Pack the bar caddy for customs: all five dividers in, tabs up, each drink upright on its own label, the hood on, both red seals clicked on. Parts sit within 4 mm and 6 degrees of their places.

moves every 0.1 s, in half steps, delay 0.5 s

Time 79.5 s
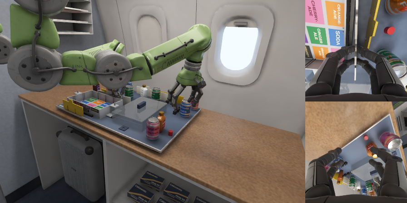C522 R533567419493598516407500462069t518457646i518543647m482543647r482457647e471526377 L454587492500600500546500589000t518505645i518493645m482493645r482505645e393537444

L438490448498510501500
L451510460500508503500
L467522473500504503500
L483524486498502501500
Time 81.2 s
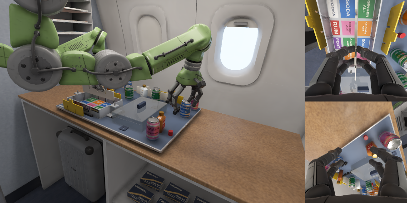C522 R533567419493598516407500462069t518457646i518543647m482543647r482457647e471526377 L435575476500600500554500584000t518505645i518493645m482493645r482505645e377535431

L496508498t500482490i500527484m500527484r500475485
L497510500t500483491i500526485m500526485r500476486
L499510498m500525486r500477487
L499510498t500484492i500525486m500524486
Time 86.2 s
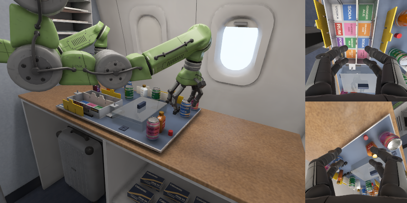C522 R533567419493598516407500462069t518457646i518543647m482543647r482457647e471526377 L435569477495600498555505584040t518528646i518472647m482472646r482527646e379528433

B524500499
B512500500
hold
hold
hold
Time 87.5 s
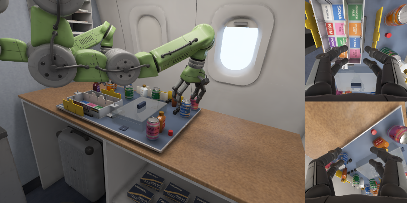C522 R539566428493598517407500462069t518457646i518543647m482543647r482457647e477526386 L441568486495600498555504583040t518528646i518472647m482472646r482527646e386528443

Re507506505 Le505502503
Re505508503 Le505504503
Re504506502 Le504504502
hold
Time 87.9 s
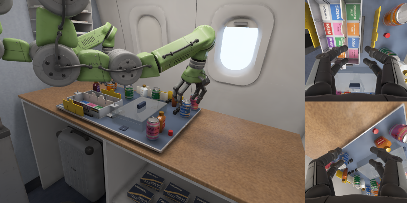C522 R540567429493598516407500462069t518457646i518543647m482543647r482457647e477526386 L442569487495600498555504583040t518528646i518472647m482472646r482527646e386528443

hold
hold
hold
hold
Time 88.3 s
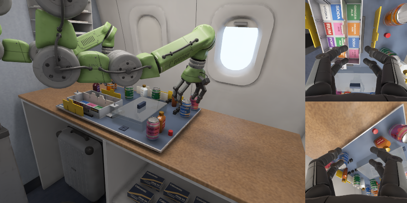C522 R540567429493598516407500462069t518457646i518543647m482543647r482457647e477527387 L442569487495600498555505583040t518528646i518472647m482472646r482527646e386529443

hold
hold
hold
hold
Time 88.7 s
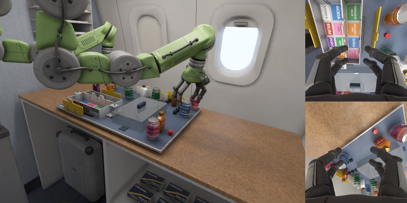C522 R539566429493598516407500462069t518457646i518543647m482543647r482457647e477528387 L441568487495600498555505583040t518528646i518472647m482472646r482527646e386529443

hold
hold
hold
hold
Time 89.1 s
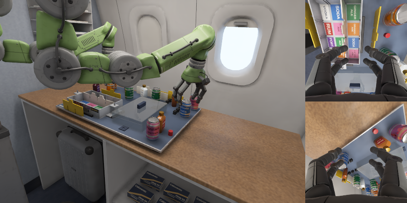C522 R540567429493598516407500462069t518457646i518543647m482543647r482457647e477528387 L442569487495600498555505583040t518528646i518472647m482472646r482527646e386529443

hold
R492476515500498500500t500504501i500496500m500496500r500504500 L494472505500498500500t500504500i500496500m500496500r500505500
R484458534502494499500t500510501i500491500m500491500r500509500 L490448516499494498500t500505500i500495500m500495500
R475464563503488497500t500512500i500488500m500488500r500512500 L488444544499490496500r500505500
R466482587504484499500t500512500i500488500m500488500r500512500 L483456572498484494500
R462494601504482499500t500513500i500488500m500488500r500512500 L462470582499478493500
R462498603504482499500t500505500i500495500m500495500r500505500 L437484577499474493500
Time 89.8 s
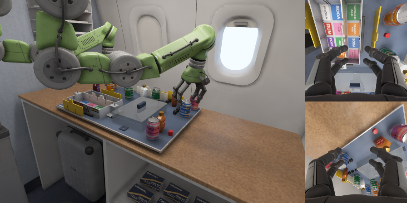C522 R539566429493598516407500462069t518457646i518543647m482543647r482457647e477528387 L442568487495600498555505584040t518528646i518472647m482472646r482528646e386529443

R461496602504482499500t500513496i500481495m500481495r500519495 L418494564498474491500
R461496599504482499500t500503500i500497500m500497500r500503500 L408496555499474490500
R459496597507482499500t500507499i500491498m500491498r500509498 L403498546501474492500
R461496599507482499500t500519493i500475489m500475489r500525489 L402500542501474492500
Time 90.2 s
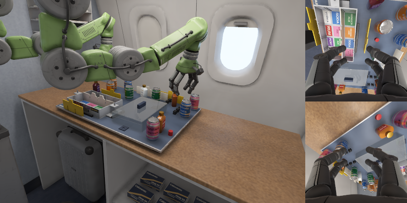C522 R534560444492598518411501454043t518471647i518530647m482530647r482470647e478524392 L439557498499600496546504588049t518533646i518467647m482467646r482533646e387520449

R462498601506480500500t500498501i500502501m500502501r500498501 L403500538501472492500
R463500602506480500500t500493502i500508503m500508503r500492503 L405500533502472493500
R465500601507482499500 L416500527502474493500
R464498599507484499500 L427500522500478494500
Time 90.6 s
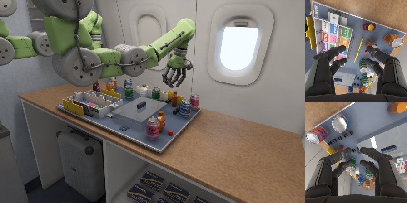C522 R526560467490598518419503442022t518481646i518519645m482519645r482481645e479524403 L422556512506600495528503596050t518533646i518467647m482467646r482533646e381521453

R465496598507482499500 L444498521502484496500
R465496598507482499500 L462498520500488497500
R469498590506484500500 L481498511
R474500577506488500500 L494500502500498500500
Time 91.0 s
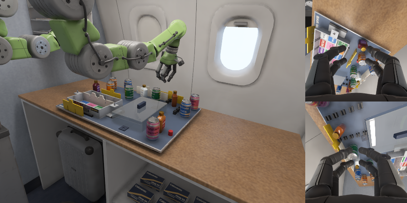C522 R518561490487597520428504430019t518482646i518517646m482517646r482483646e481521416 L401556521514599498508501600050t518533646i518467647m482467646r482533646e372524454

R481498558506490500500
R486496539504492499500
R493496519
R498498507
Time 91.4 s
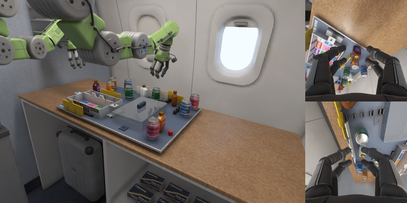C522 R510560511484596521438506422024t518480647i518520646m482520646r482480646e481514431 L390556525518598500497501600050t518533646i518467646m482467646r482533646e367525455

R502498499503500500500
hold
hold
hold
